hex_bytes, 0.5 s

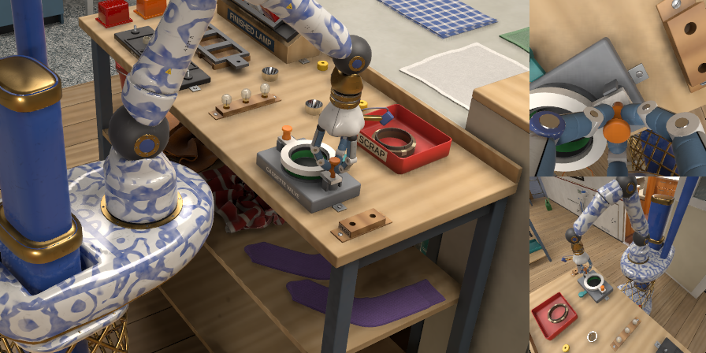R 193 1008 1490, -3 100 0, -44 -1 -90, 9, tips 0 -12 145, 10 6 145, -12 7 145. Base. Camera 1099, 3 57 82, 100 -5 0

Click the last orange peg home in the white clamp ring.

80980192F800800800EEF8007FA80C80A80F817800800800800800800
